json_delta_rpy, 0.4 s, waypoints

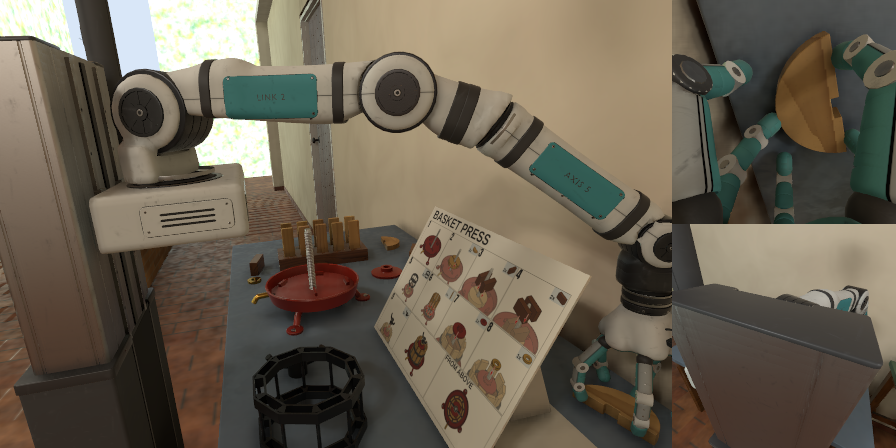R 706 -264 22, -1 0 -100, -51 86 1, 104, tips 0 -55 147, 67 -21 146, 42 56 146, -32 45 146, -10 -3 148. Base. Camera 172 -700 470, 20 95 -26, 97 -22 -7

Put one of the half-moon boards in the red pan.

{"arm": {"position": {"x": 0.0, "y": 0.0, "z": 70.0}, "rotation": {"roll": 0.0, "pitch": 0.0, "yaw": -0.5}, "grip": 0.57, "thumb": {"thumb_x": 0.0, "thumb_y": -0.4, "thumb_z": 0.1}, "index": {"index_x": -7.9, "index_y": 1.0, "index_z": 0.3}, "middle": {"middle_x": -5.6, "middle_y": -5.3, "middle_z": 0.5}, "ring": {"ring_x": -1.4, "ring_y": 1.4, "ring_z": 0.7}, "little": {"little_x": 12.7, "little_y": 4.0, "little_z": -7.6}}, "base": {"forward": 0.1, "left": -0.1, "turn_left": 0.0}}
